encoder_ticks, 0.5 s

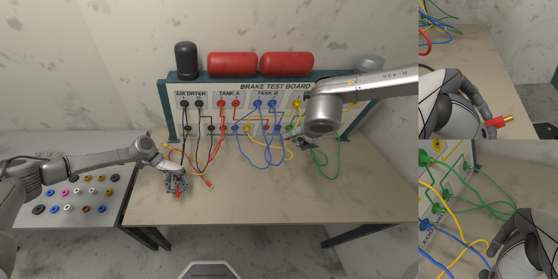R joints 102 76 -116 119 -112 63 -8, 555 -320 243, 44 35 -83, 0 -92 -39, 10, tips 17 32 122, 18 69 124, 7 47 80, -11 43 71. L joints 46 52 -76 87 -56 59 129, 426 125 69, -58 -10 -81, -16 99 0, 2, tips 18 -38 122, 20 -62 123, 7 -49 68, -11 -47 61. Torso joints 826. Base. Head -1 47. Camera 135 -1 704, 68 -1 -73, -1 -100 0
3209,2917,729,3398,778,2770,1956,10,17,32,122,18,69,124,7,47,80,-11,43,71,2567,2638,1187,3032,1409,2719,3518,2,18,-38,122,20,-62,123,7,-49,68,-11,-47,61,826,0,0,2048,2041,2583

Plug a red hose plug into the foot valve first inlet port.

3209,2917,729,3399,778,2771,1957,10,16,32,122,18,70,124,7,47,80,-11,43,70,2684,2572,1153,2966,1444,2949,3459,0,17,-56,115,22,-45,114,7,-49,68,-11,-47,60,826,0,0,2048,2041,2583
